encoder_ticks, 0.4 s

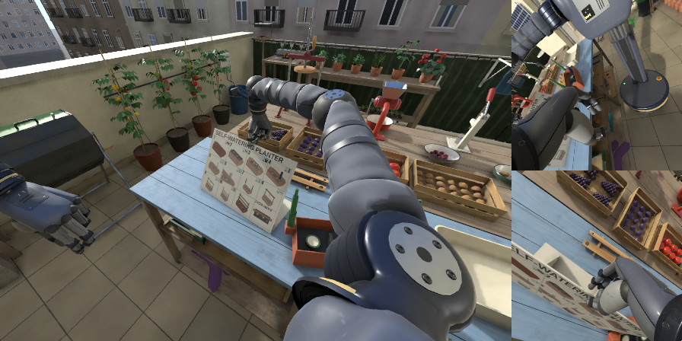R joints 102 55 -114 48 98 -82 74, 587 -539 255, -7 50 -86, 13 -85 -50, 4, tips 15 24 125, 23 50 125, 4 36 112, -9 40 66, -21 39 60. L joints 95 18 -90 64 130 -99 -97, 521 53 316, 0 0 -100, 84 54 0, 31, tips 16 -24 125, 24 -70 126, 6 -70 125, -10 -40 66, -21 -39 59. Torso joints 765. Base. Head -46 40. Camera 106 -61 685, 53 -55 -65, -72 -69 0
3213,2670,746,2598,3168,1111,2888,4,15,24,125,23,50,125,4,36,112,-9,40,66,-21,39,60,3125,2250,1025,2772,3529,920,945,31,16,-24,125,24,-70,126,6,-70,125,-10,-40,66,-21,-39,59,765,0,0,2048,1525,2508

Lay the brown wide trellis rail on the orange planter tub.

3226,2650,714,2689,3173,1132,2996,0,17,45,120,22,45,123,5,50,123,-9,40,61,-20,39,55,3124,2242,1024,2756,3529,914,939,31,16,-24,125,24,-70,126,6,-70,125,-10,-40,66,-21,-39,59,763,0,0,2048,1525,2508
